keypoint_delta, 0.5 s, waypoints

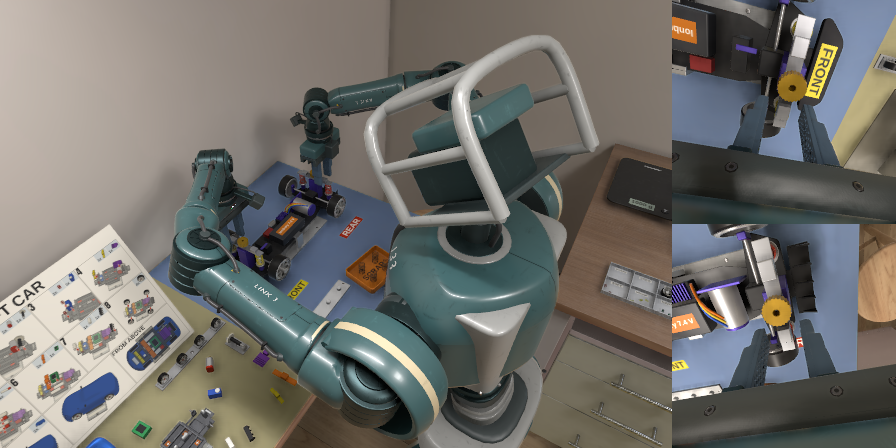R -67 809 1003, 1 100 0, 54 0 84, 32. L -268 810 792, 0 100 0, -54 1 -84, 32. Base. Camera 938, -3 70 71, 100 4 0

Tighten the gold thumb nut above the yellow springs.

R477492514510500496491500505 L523491485509500495492500504
